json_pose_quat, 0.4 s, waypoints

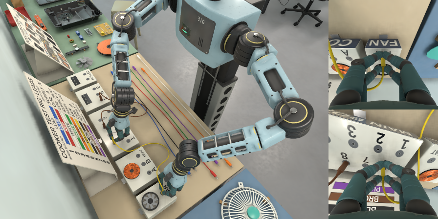R 544 83 81, 31 8 -95, -26 97 0, 0, tips 19 -4 132, 19 8 132, -19 9 130, -19 -10 131. L 483 379 81, 32 0 -95, -1 100 0, 0, tips 18 4 132, 19 -8 132, -19 -9 131, -19 9 131. Base. Camera 664 572 912, -36 -48 -80, -83 55 4
{"right": {"position": [0.544, 0.083, 0.081], "rotation": [0.161, -0.128, 0.978, 0.022], "gripper": 0.000, "thumb": [0.019, -0.004, 0.132], "index": [0.019, 0.008, 0.132], "middle": [-0.019, 0.009, 0.130], "ring": [-0.019, -0.010, 0.131]}, "left": {"position": [0.483, 0.379, 0.081], "rotation": [0.163, -0.006, 0.987, 0.000], "gripper": 0.000, "thumb": [0.018, 0.004, 0.132], "index": [0.019, -0.008, 0.132], "middle": [-0.019, -0.009, 0.131], "ring": [-0.019, 0.009, 0.131]}, "base": [0.000, 0.000, 0.000]}

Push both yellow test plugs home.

{"right": {"position": [0.545, 0.083, 0.084], "rotation": [0.157, -0.127, 0.979, 0.022], "gripper": 0.020, "thumb": [0.019, -0.019, 0.131], "index": [0.019, 0.018, 0.131], "middle": [-0.019, 0.019, 0.131], "ring": [-0.019, -0.019, 0.131]}, "left": {"position": [0.484, 0.380, 0.083], "rotation": [0.157, -0.006, 0.988, 0.000], "gripper": 0.020, "thumb": [0.018, 0.018, 0.131], "index": [0.019, -0.018, 0.131], "middle": [-0.019, -0.020, 0.132], "ring": [-0.019, 0.019, 0.131]}}
